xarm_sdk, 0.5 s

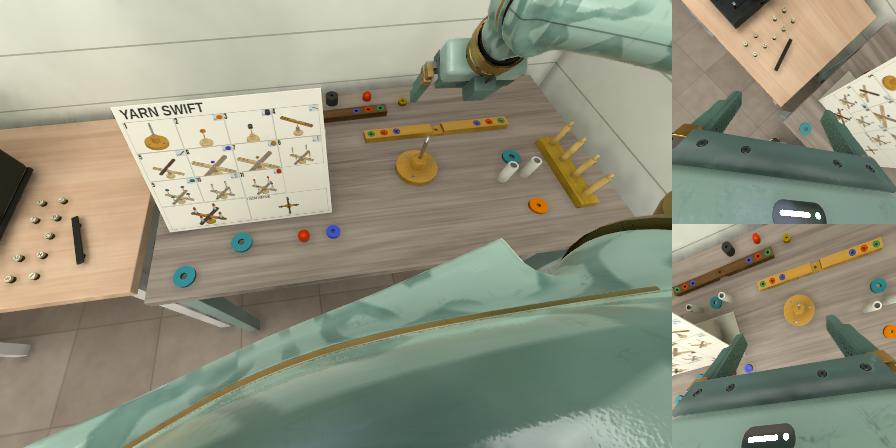R 419 -378 315, 47 -16 -86, -34 -94 -1, 110. L 418 384 334, 47 18 -86, 35 -94 -1, 110. Base. Camera 99 -25 638, 43 -18 -89, -39 -92 0
right.set_servo_cartesian([418.5, -377.8, 315.4, -179.6, -30.1, -19.9])
right.set_gripper_position(850)
left.set_servo_cartesian([418.5, 383.7, 334.2, -179.6, -30.3, 20.3])
left.set_gripper_position(850)
base.move(0.0, 0.0, 0.0)

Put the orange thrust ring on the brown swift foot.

right.set_servo_cartesian([396.5, -417.4, 281.8, -180.1, -30.1, -26.8])
right.set_gripper_position(479)
left.set_servo_cartesian([418.6, 382.8, 332.8, -179.6, -30.2, 20.3])
base.move(0.1, 0.1, 0.0)
